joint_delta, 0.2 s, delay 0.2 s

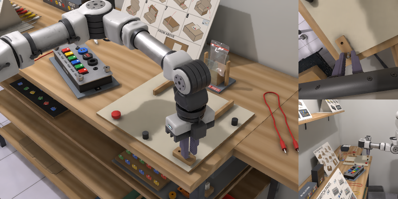R joints 4 93 92 100 87 88 5, 542 -416 45, 0 1 -100, 94 -33 0, 15. Torso joints 636. Base. Camera -36 -823 736, 59 54 -60, 66 -75 -4

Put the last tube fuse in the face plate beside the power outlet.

R500500500500500500500488 B500500500
